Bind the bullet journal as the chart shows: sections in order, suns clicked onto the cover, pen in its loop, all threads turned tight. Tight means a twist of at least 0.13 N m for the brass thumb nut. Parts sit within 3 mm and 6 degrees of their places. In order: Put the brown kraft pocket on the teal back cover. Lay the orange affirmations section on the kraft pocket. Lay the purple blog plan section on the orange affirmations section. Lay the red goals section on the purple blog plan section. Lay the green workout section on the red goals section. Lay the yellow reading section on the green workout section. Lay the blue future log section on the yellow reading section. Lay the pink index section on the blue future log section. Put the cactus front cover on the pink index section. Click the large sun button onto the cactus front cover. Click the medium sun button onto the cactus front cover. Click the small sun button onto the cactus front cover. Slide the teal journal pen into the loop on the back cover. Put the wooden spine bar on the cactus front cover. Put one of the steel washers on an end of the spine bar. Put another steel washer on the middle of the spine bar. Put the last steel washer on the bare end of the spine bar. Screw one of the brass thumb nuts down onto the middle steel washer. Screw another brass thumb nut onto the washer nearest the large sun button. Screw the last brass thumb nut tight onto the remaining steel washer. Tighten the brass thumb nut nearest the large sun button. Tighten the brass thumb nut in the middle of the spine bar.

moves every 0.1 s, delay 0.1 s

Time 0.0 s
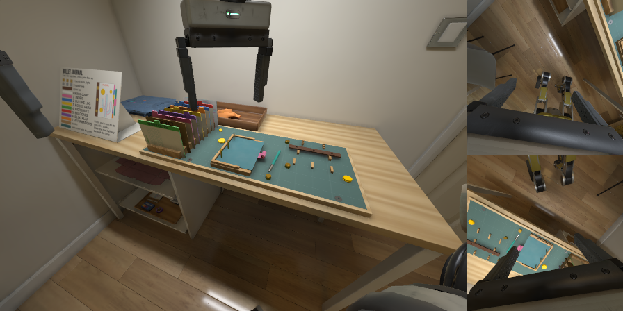C537 R498520319500600500407500462110e567478301 L429520286500600500593500538110e397479223 E478536

hold
R500497500 L500497500
R500491500e500491500 L500491500e500491500
R500483500e500482500 L500483500e500482500
R500477500e500477500 L500476500e500477500
R500473500e499477499 L500473500e501477500
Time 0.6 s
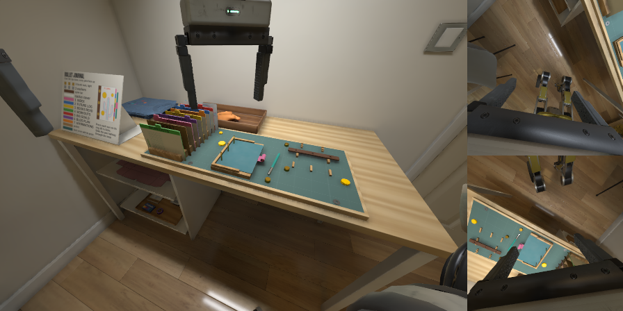C537 R498520319500600500407500462110e566478301 L429520286500600500593500538110e397478223 E478536

R500475500e499478500 L500476500e501478500
R500478500e500479500 L500478500e500479500
R500481500e500480500 L500480500e500479500
R500485500e501481501 L500485500e499481500
R500493500e501487501 L500493500e498487500
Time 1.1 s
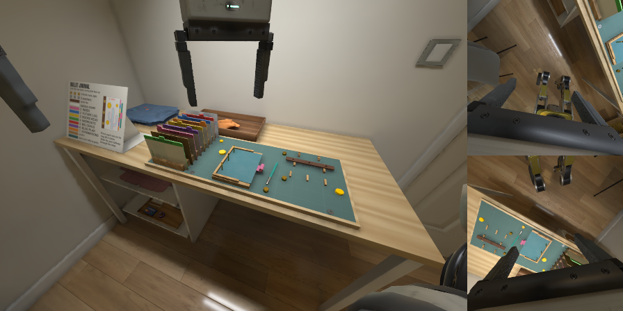C537 R498519319500600500407500462110e566479301 L429519286500600500593500538110e397479223 E478536

hold
hold
R500499500
hold
hold
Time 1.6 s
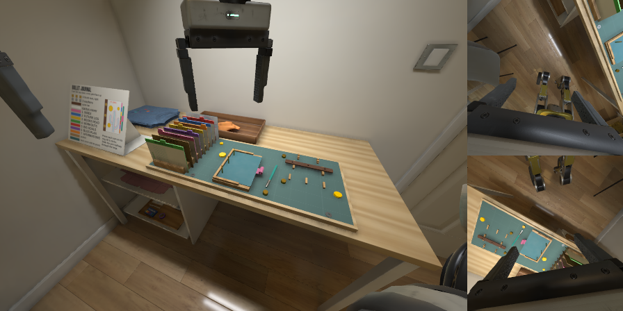C537 R498520319500600500407500462110e567478301 L429520286500600500593500538110e397479223 E478536

B504500505
B512500515
B523501527
L499501501 B532501538
B541502547
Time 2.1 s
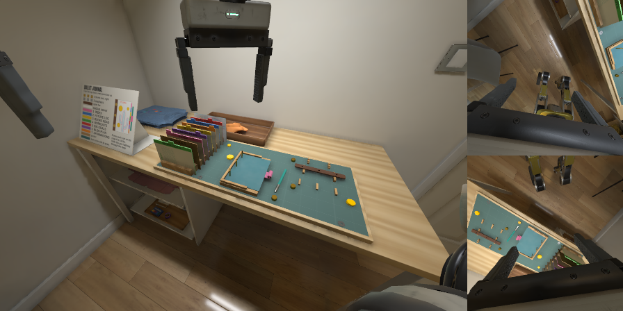C537 R498520319500600500407500462110e568478299 L429520286500600500593500538110e397479223 E478536

L499500500 B548502556
R498500501 B554503564
B559504571
B563504575
B566505578
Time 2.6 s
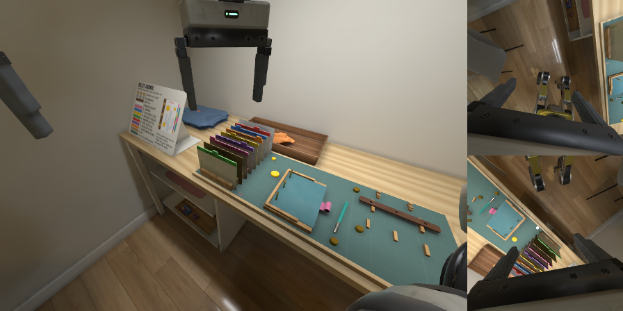C537 R497520319500600500407500462110e570478296 L429520286500600500593500538110e398479223 E478536

B567505579
L499500499 B566505579
B563504576
B560504572
B556504566
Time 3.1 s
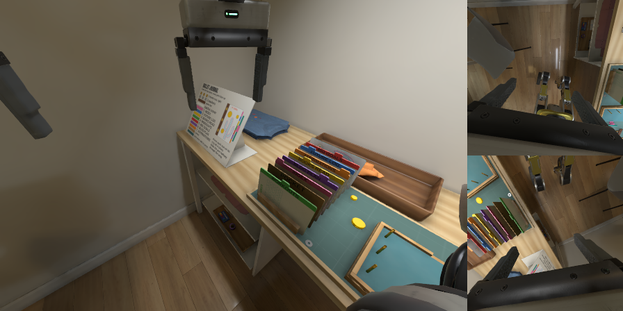C537 R498520319500600500407500462110e566478301 L429520286500600500593500538110e396479223 E478536

R500500499 L500500500 B550503559
B542502550
B534501541
B525501530
B516500519
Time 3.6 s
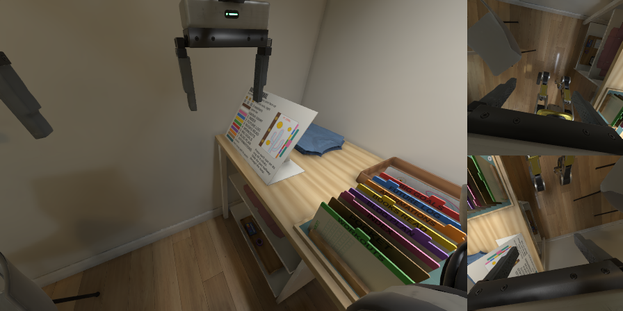C537 R498520319500600500407500462110e568478299 L429520286500600500593500538110e397479223 E478536

R502500499 L501499500
L502499500 B501500497
B499500488
B500500479
R500500501 B500500471
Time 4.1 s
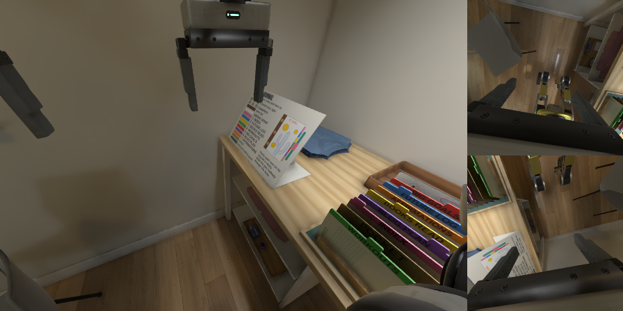C537 R498520319500600500407500462110e567478301 L429520286500600500593500538110e397479223 E478536

B501500463
L501500500 B501500455
R501500500 B500500447
B500500441
B500500435
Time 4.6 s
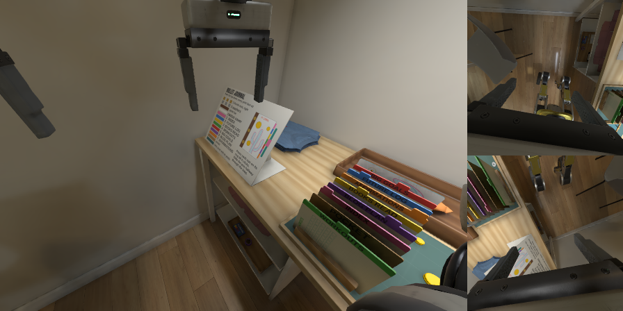C537 R498520319500600500407500462110e565478303 L429520286500600500593500538110e397478221 E478536

B500500430
L500500501 B500500426
B500500423
B500500420
B500500417
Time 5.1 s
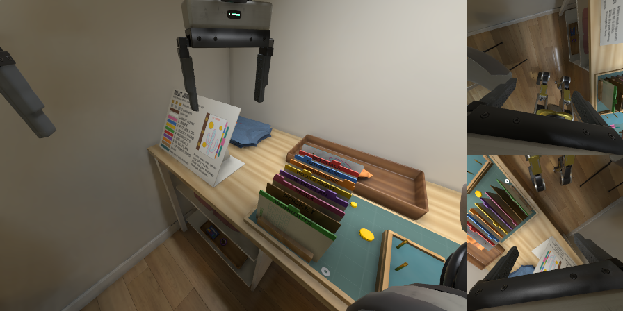C537 R498520319500600500407500462110e564478303 L429520287500600500593500538110e397478220 E478536

B500500416
B500500417
B500500419
B500500420
B500500423
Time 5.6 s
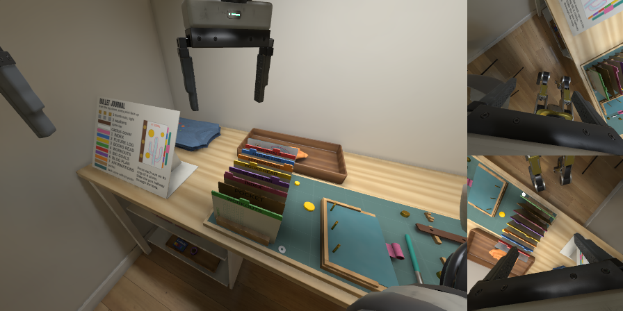C537 R498520319500600500407500462110e567478301 L429520286500600500593500538110e397478223 E478536

B500500427
B500500432
B500500437
B500500443
B500500449
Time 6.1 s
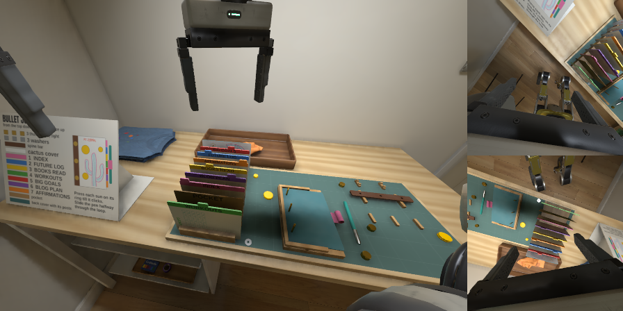C537 R498520319500600500407500462110e565478303 L429520286500600500593500538110e397478221 E478536

B500500457
B500500465
L499500499 B500500473
R499500500 B500500481
B500500490
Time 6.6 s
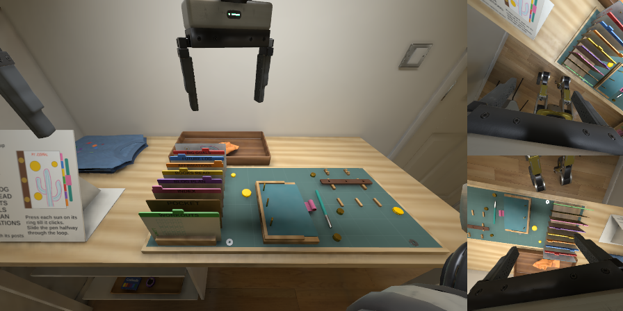C537 R498520319500600500407500462110e566478302 L429520286500600500593500538110e397478223 E478536

R499500500
hold
hold
hold
E498501
E482511
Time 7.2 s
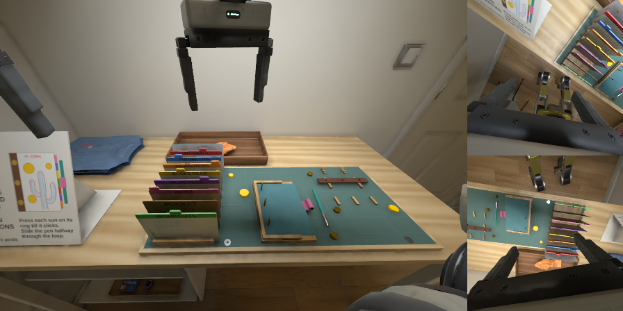C537 R498520319500600500407500462110e567478301 L429520286500600500593500538110e397479223 E478536

E455526
E432540
E427543
E445532
hold
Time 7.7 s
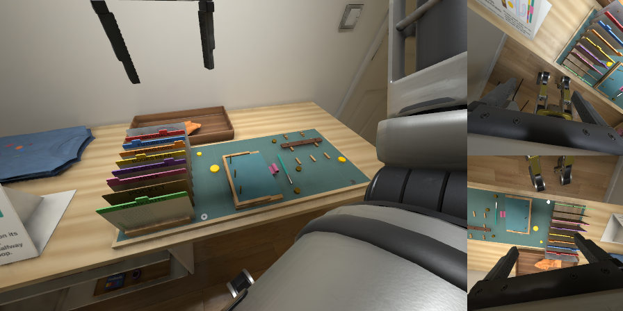C545 R477517318500600500418500442110e548475316 L418517270500600500582500558110e400476201 E465544

hold
hold
hold
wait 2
R498507497500509500492 L500500497
R495514494500519500483 L499500492
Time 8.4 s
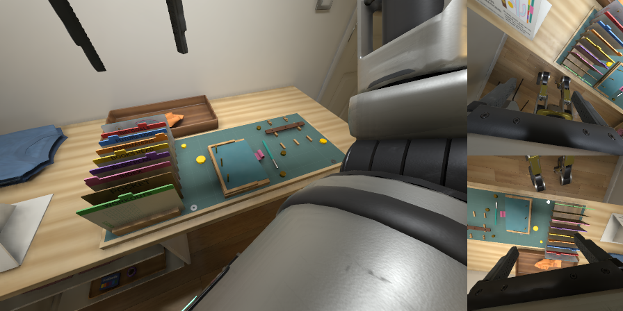C548 R468516316500600500425500434110e539474322 L414516262500600500575500566110e404474192 E459548

R493518492500525500500 L498500486
R493519492500527500491e495495494 L497500481
R493520492500527500500e495494493 L497500477
R493520491500527500491e494494493 L497500474
R493520491500527500500e493495494 L497500473e494513477
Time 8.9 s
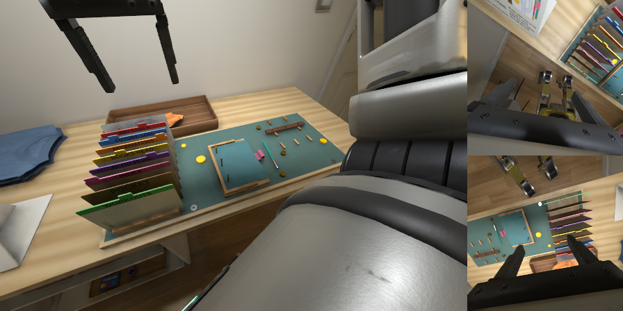C548 R465524313500600500406500467084e536472319 L413516255500600500575500566110e403477184 E459548

R493520492500527500491e493495494 L497500473
R493520492500527500500e492495493 L497500476
R493519492500527501491e491498496 L498500479e495513485
R493520492500527501500 L498500484
R493520492500527500492 L498500490
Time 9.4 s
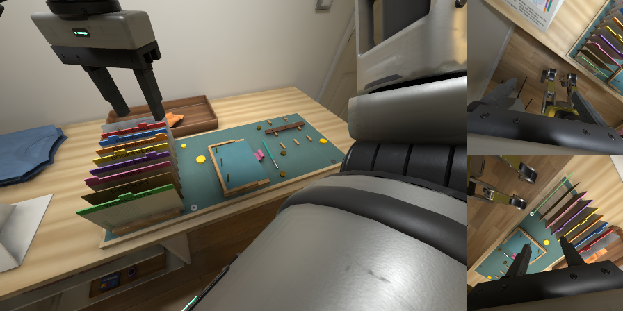C548 R461536308500600500402500522057e531470316 L412516241500600500575500566110e400484173 E459548

R494520492500527500500e488500496 L499500495
R493519492500527501490e489502499
R493520492499527500500
R493520492499527500491e486501497
R493520491500527500500e486500495
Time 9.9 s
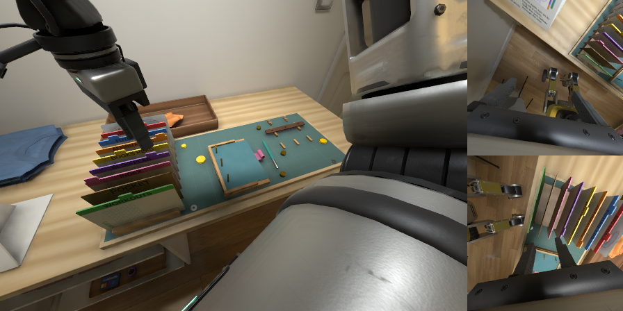C548 R457546304500600500422500563039e525469314 L411516238500600500575500566110e400486171 E459548

R493520492500526500494e486502496
R494523493500523500500e485503496
R495525494500519501500
R497522496500512501500
R499517498
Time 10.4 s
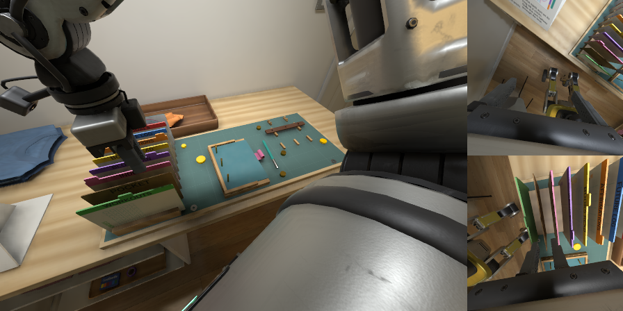C548 R454558299500600500459500591024e517470312 L411516238500600500575500566110e400486171 E459548

R500510500
R500503500500500500500
hold
hold
R500508500
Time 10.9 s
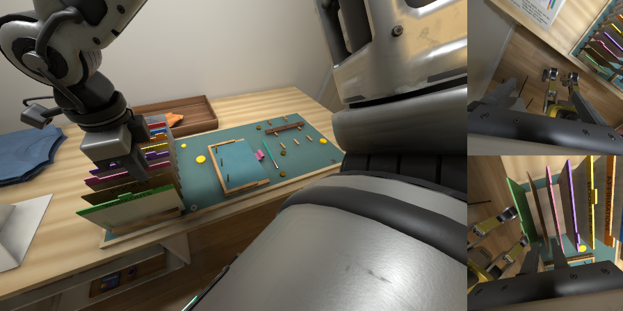C548 R454564299500600500466500594024e514472312 L411516238500600500575500566110e400486171 E459548

R500517500e493508506
R500522500e491513511
R500520500e492511508
R500512500e495506503
hold
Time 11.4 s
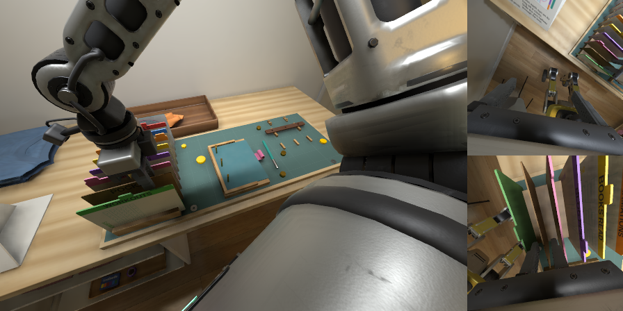C548 R454573299500600500466500594024e511476315 L411516238500600500575500566110e400486171 E459548

hold
R500500500500500500476
hold
hold
hold
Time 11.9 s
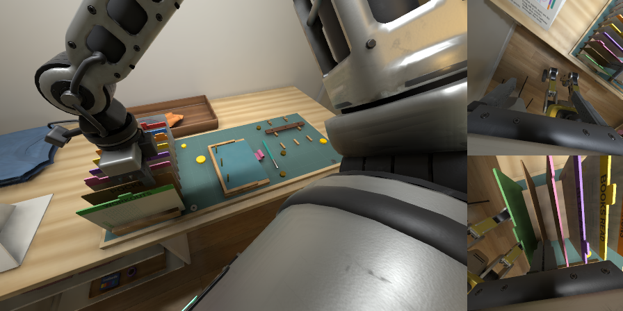C548 R454573299500600500466500594001e510476315 L411516238500600500575500566110e400486171 E459548

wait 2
R503481502
R508462503
R519449507
R530445510e551489508
R535443512e555497512
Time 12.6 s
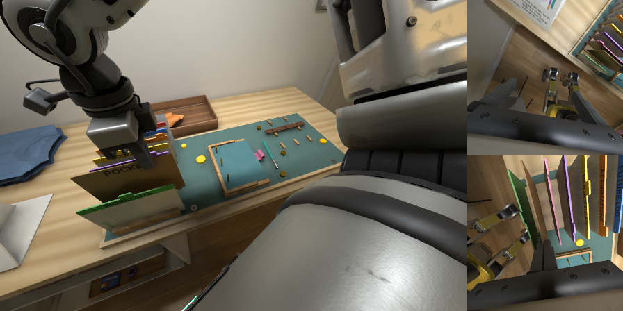C548 R459556301500600500466500594001e521472316 L411516238500600500575500566110e400486171 E459548

R536445513499501500500e553504512
R536457513495505502500e552515516
R535472513490510504500e552525520
R531492512485514506500
R526507509481517508500e548540519
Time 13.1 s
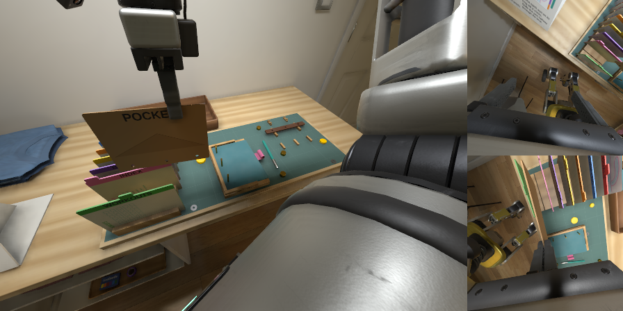C548 R476535307495600493473506596001e550477324 L411516238500600500575500566110e400486171 E459548

R523514508480519508500e548548517
R523514509480520508500
R522514509480519509500
R521516509480519509500e545557495
R521518509480519509500
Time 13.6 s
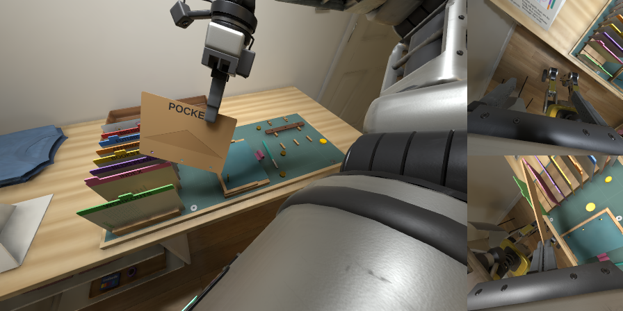C548 R489540312472589463502539592001e576502330 L411516238500600500575500566110e400486171 E459548

R521520510480519509500
R521522510481519509500
R521524510480519509500
R520526511480518509500e527543462
R520528512481519509500
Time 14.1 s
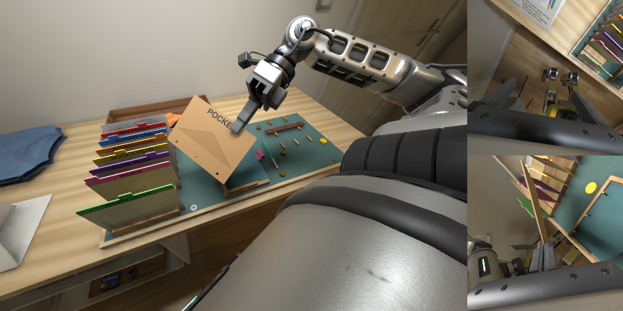C548 R502553318439561449522574563001e597533317 L411516238500600500575500566110e400486171 E459548

R520529513481519508500
R520530513480519509500
R520530513480519509500
R520530513481518508500e506523464
R516528510485514507500
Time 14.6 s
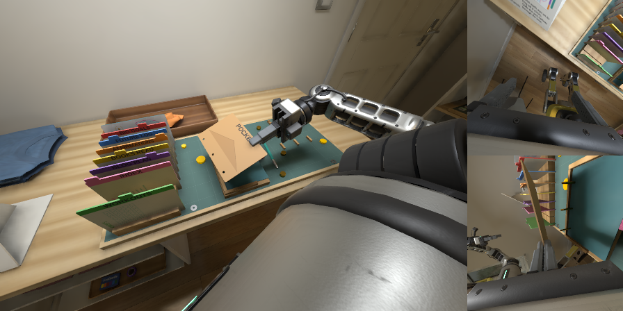C548 R513569324415531458524595522001e607549295 L411516238500600500575500566110e400486171 E459548

R511524507490510505500
R506517504495506502500
R502510502
R500505501
hold
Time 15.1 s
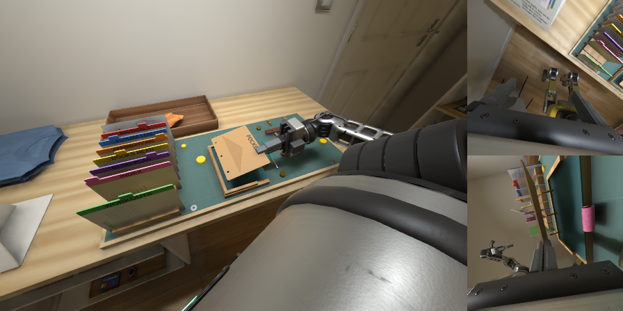C548 R517578327408521467519598507001e607555286 L411516238500600500575500566110e400486171 E459548

hold
hold
R499503499
R499506499
R500508500
R500509500501499499500
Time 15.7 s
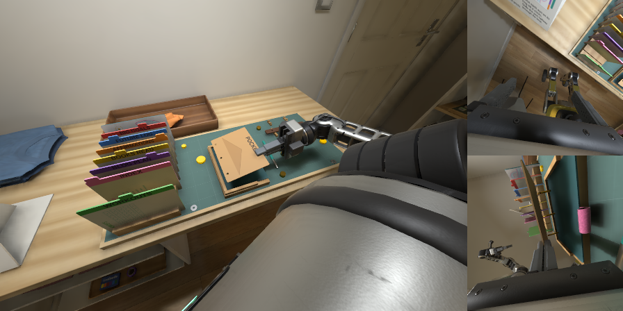C548 R517580327408521467520598507001e607555287 L411516238500600500575500566110e400486171 E459548

R499512500501499498500
R499513500501500497500e499502502
R499509500
hold
hold
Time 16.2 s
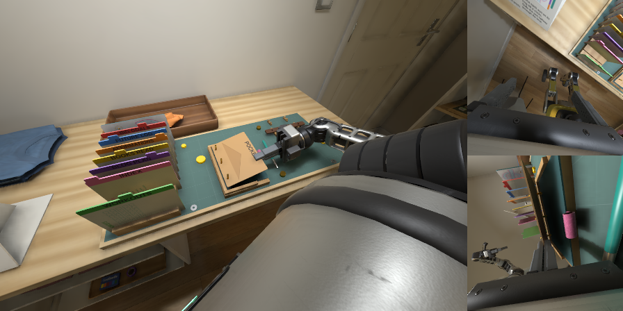C548 R516585327409524467523597509001e607556288 L411516238500600500575500566110e400486171 E459548

hold
R500500499500500500513
hold
hold
hold
R507500503
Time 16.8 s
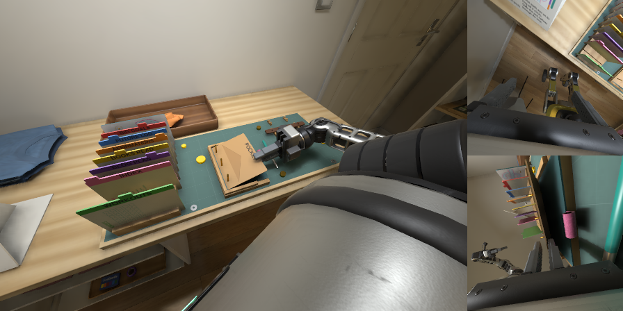C548 R516585327409524467523597509014e607556288 L411516238500600500575500566110e400486171 E459548

R519500507
R526495510
R526486509e503496495
R513477506503497498500e502494501
R493469502508492496500e500489514
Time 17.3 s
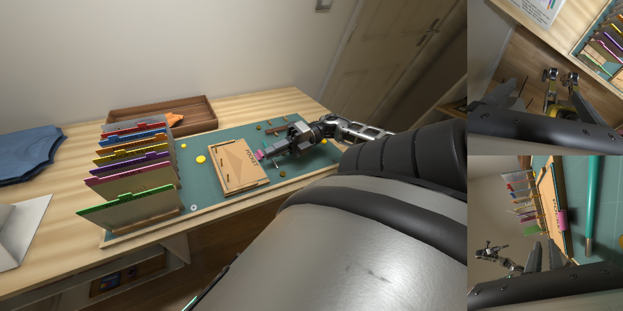C548 R526583330409524467523597509014e608554286 L411516238500600500575500566110e400486171 E459548

R474469499513487494504e497484529
R463476497516483493500e492477543
R458481497518482492500e487464552
R457482497519482491500e481455554
R457483497518482491504e473457552 L500500500
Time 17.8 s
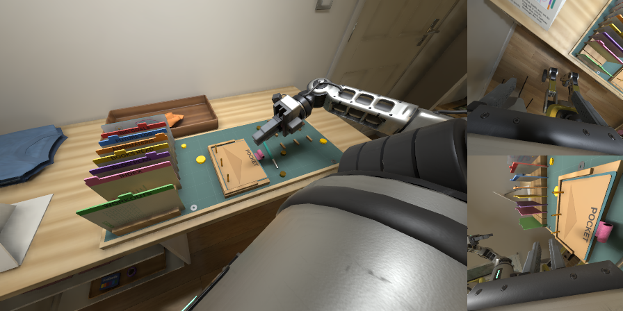C548 R513569330423544454528588538018e605542303 L411516238500600500575500566110e400486171 E459548

R457485497518482492500
R458486499519482492500
R458488499518482492500
R458490500518482492500
R458492500519482492500
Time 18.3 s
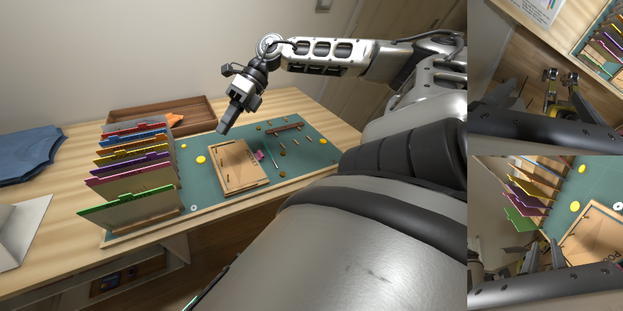C548 R490561329449571452521565573022e585520329 L411516238500600500575500566110e400486171 E459548

R459494500519482492503
R458495500519482492500
R458497501518482491500
R458499502518482491500
R458500502519481492500
